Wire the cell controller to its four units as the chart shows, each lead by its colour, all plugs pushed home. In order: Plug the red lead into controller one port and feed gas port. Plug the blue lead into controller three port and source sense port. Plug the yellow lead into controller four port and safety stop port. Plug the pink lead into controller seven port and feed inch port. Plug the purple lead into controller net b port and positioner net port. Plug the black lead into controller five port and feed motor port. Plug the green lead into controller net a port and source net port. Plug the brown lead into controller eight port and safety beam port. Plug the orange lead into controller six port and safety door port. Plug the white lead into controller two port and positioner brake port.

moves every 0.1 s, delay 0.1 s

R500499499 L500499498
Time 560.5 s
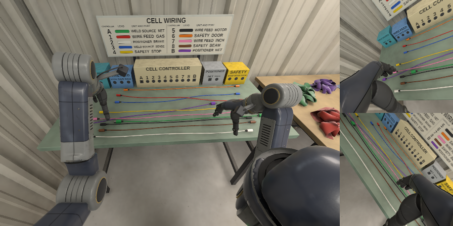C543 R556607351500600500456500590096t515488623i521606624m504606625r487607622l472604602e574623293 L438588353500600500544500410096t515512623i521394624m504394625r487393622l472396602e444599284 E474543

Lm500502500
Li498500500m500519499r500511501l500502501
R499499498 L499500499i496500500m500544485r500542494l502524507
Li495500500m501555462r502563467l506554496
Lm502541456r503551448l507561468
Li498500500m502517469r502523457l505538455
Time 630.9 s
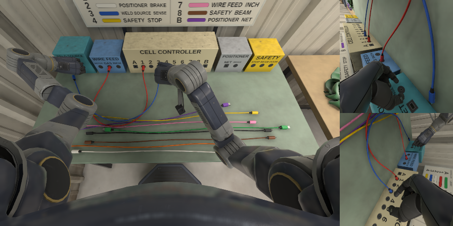C563 R500616352528570566404517523013t515527625i515567625m507544574r490540566l479539560e552625277 L381638385478568570404473496014t515473624i515432625m507457574r490460566l478461559e425601304 E500563

L486498497501485492500t501492498i501508498m500500497r500500497l500500497
L486497496502485492500t501488497i502511497l501500497
L486498496503485491500m500500497r500500497
L486499497503486492500t499507502i499493502m499500503r500500503l500500502
L487500498503487493500t499510503i498491503m499500502r500500502l500500502
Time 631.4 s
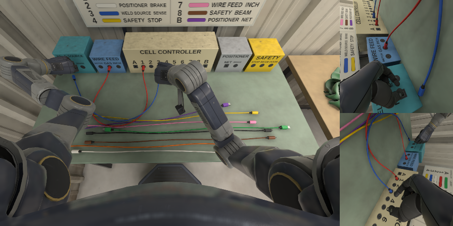C563 R500616352528570566404517523013t515527625i515567625m507544574r490540566l479539560e552625277 L373638383471570565405489469000t516462621i517443622m507457571r490460563l479461557e424602303 E500563

L490502497503489494500m500500502r500500502
L493503497502492496500m500500501r500500501l500500501
L497501498501496498500
hold
hold
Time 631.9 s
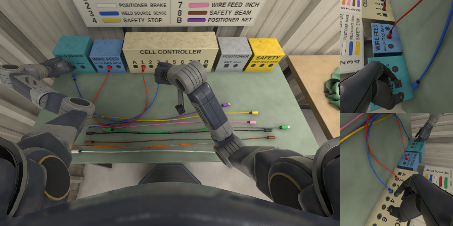C563 R500616352528570566404517523013t515527625i515567625m507544574r490540566l479539560e552625277 L367639382467571562412500453011t515472624i515434625m506457574r490460566l478461559e424603302 E500563

L502512499
L502524499501500501500
L501526499
L501522499
L502518499
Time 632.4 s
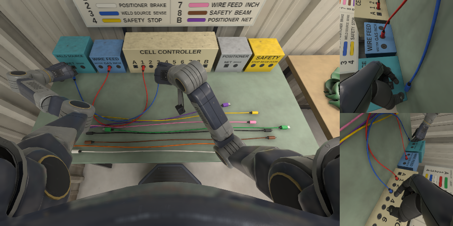C563 R500616352528570566404517523013t515527625i515567625m507544574r490540566l479539560e552625277 L367647382466570563412500453012t515472624i515434625m506457574r490460566l478461559e423604300 E500563

L502513499
L501506499
hold
hold
Lt501496500i501504500
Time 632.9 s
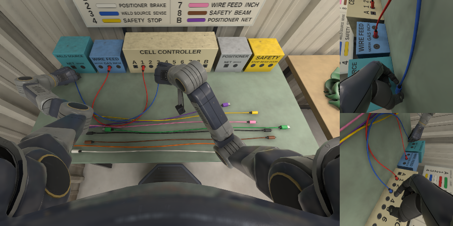C563 R499616352528570566404517523013t515527625i515567625m507544574r490540566l479539560e552625277 L367653383466570563412500453012t514472624i515434625m506457574r490460566l478461559e422605299 E500563

hold
Lt501495500i501506500
L501502499i501507500
Lt500497500
Lt500497500i501508499
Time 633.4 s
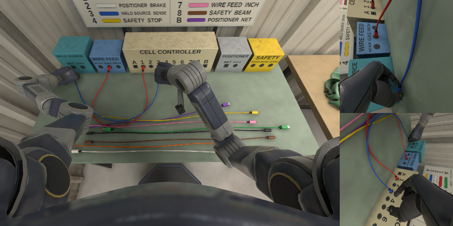C563 R499616352528570566404517523013t515527625i515567625m507544574r490540566l479539560e552625277 L367653383466570563412500453006t515467624i515437626m506457574r490460566l478461559e422605299 E500563

Lt500497500i501509499
Lt500496500i501510499
Lt500498499i501507498
Lt501493498i502512496m500500498r500500498l501500499
Lt502488496i503516494m500500497r500500497l501500497
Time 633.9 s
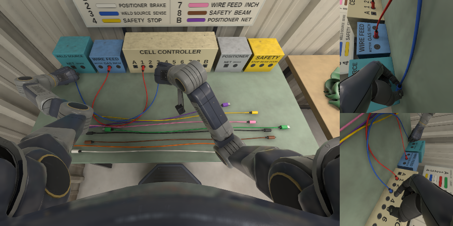C563 R499616352528570566404517523013t515527625i515567625m507544574r490540566l479539560e552625277 L367653383466570563412500453003t515466624i515439627m506457574r490460566l478461559e422605299 E500563

Lt502487496i503517494m500500497
Lt501486496i503517494m500500497r500500497l501500497
Lm500500497r500500497
Lm500500497l501499498
Lm500500497r500500497l500500498
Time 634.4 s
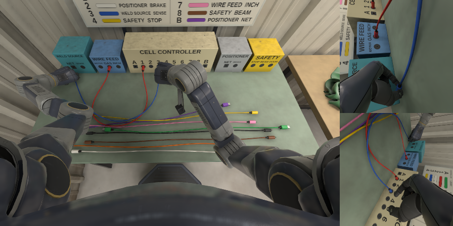C563 R499616352528570566404517523013t515527625i515567625m507544574r490540566l479539560e552625277 L367653383466570563412500453001t515465624i515440626m506456569r490460561l479461555e422605299 E500563

hold
L500500498m500500497r500499497l500500498
L501488496e504498504
L502474494499502501500m500500497r500499498l500499498e508497506
L507472493499506504500t501491497i502512496r500499498
L512480493498510506500t501492498i502511497m500499498l500499499
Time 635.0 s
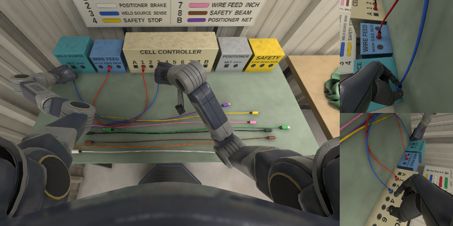C563 R500616352528570566404517523013t515527625i515567625m507544574r490540566l479539560e552625277 L368648381467570563411500454002t515465624i516441626m506456565r490459557l479460552e425605300 E500563

L514488493497512506500t501490497i502512496r500498499l500499499
L513493494497512507500t501491497i501511497
L513496495497513507500t501492498i501508498r499499501l500499500
L513497495498513507500m500500501l501500501
L513497495498512507500m500500502l501500502
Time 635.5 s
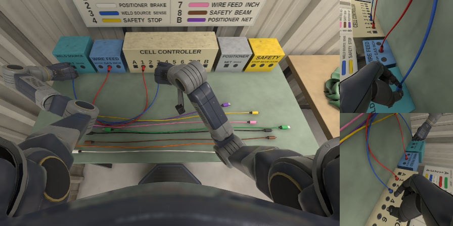C563 R500616352528570566404517523013t515527625i515567625m507544574r490540566l479539560e552625277 L374642378472569566404486475003t515466624i516441627m506455563r490457556l478459551e426605300 E500563

L513498495498511507500i501509497r500501501
L512498497499511507500
L512499501499510506500
L508500510499507504500
L505502516500504502500
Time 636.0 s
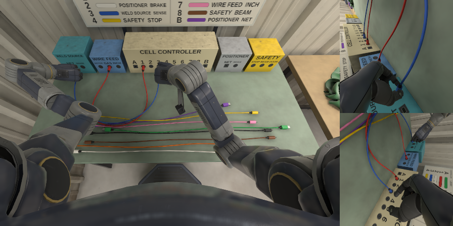C563 R500616352528570566404517523013t515527625i515567625m507544574r490540566l479539560e552625277 L381641377478568570404473496003t515466625i516441626m506455565r490458558l478459553e427606300 E500563

L502501511
hold
hold
L501499498
hold
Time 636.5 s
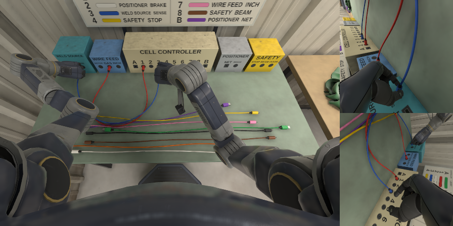C563 R500616352528570566404517523013t515527625i515567625m507544574r490540566l479539560e552625277 L382642382479568571404471499003t515466625i516441626m506455565r490458558l478459553e426604302 E500563

hold
L501499502t502488496i502512496
L501499505t502486495i502514495m500500499r500499499l500500499
L501499505500499501500t501485495i502515495
L501499503t501486495m500500498
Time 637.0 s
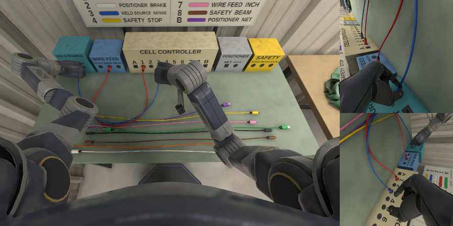C563 R500616352528570566404517523013t515527625i515567625m507544574r490540566l479539560e552625277 L382642384479568570404471499002t516465624i516441626m506455565r490458557l478459552e425603302 E500563

L502499503r500500499l500500499
L501498503
L501498503
L501499503
L501499503
